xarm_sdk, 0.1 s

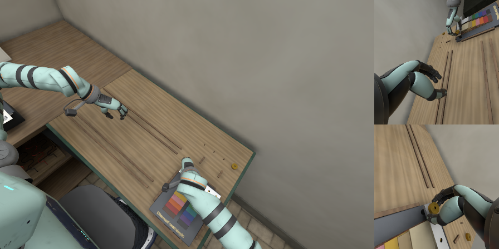R 433 -130 921, -1 -2 -100, 83 56 -2, 28, tips 12 20 104, 20 61 105, 5 60 105. L 402 198 1021, 0 0 -100, -71 71 0, 25, tips 13 -21 104, 20 -58 105, 5 -58 105. Base. Camera 242 -193 1599, 47 24 -85, 61 -79 11
right.set_servo_cartesian([433.2, -129.7, 920.7, -178.7, 0.5, 123.8])
right.set_gripper_position(296)
right.move_thumb(11.5, 19.8, 104.1)
right.move_index(20.2, 60.5, 105.2)
right.move_middle(4.9, 60.4, 104.8)
left.set_servo_cartesian([401.8, 197.6, 1021.2, -180.0, -0.1, -135.2])
left.set_gripper_position(262)
left.move_thumb(12.6, -20.9, 104.1)
left.move_index(19.7, -58.4, 105.2)
left.move_middle(5.5, -58.3, 105.3)
base.move(0.0, 0.0, 0.0)

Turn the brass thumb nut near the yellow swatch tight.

right.set_servo_cartesian([434.8, -128.8, 921.3, -179.5, 0.0, 150.8])
right.set_gripper_position(316)
right.move_thumb(12.5, 18.5, 104.1)
right.move_index(20.2, 60.6, 105.2)
right.move_middle(4.9, 59.7, 104.7)
left.set_servo_cartesian([402.2, 198.3, 1020.8, -180.0, -0.1, -135.2])
left.set_gripper_position(263)
left.move_thumb(12.5, -21.0, 104.1)
left.move_middle(5.4, -58.3, 105.3)
